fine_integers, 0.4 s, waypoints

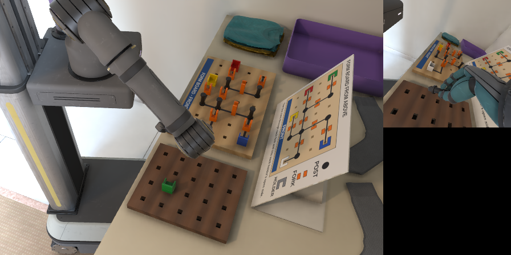R 348 -226 886, -23 16 -96, 58 81 0, 6, tips 13 30 104, 18 47 105, 3 51 105. Base. Camera 304 -762 1573, 4 65 -76, 100 0 6
34791,-22638,88645,-8727,-27296,-1207,614,1287,3020,10445,1772,4710,10493,317,5078,10510,0,0,0

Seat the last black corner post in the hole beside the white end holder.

36650,-17223,89557,-5927,-32612,476,0,1187,3620,10245,1727,4413,10391,317,4678,10409,-9,-3,-1
